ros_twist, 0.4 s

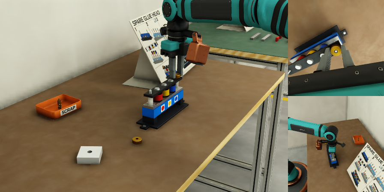R 503 -371 121, 0 0 -100, -49 -87 0, 26. Camera 205 878 573, 29 -87 -39, -95 -31 -1

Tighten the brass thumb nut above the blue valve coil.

twist: {linear: {x: -0.002, y: 0.001, z: 0.000}, angular: {x: 0.00, y: 0.00, z: 0.00}}
gripper: {position: 0.041}
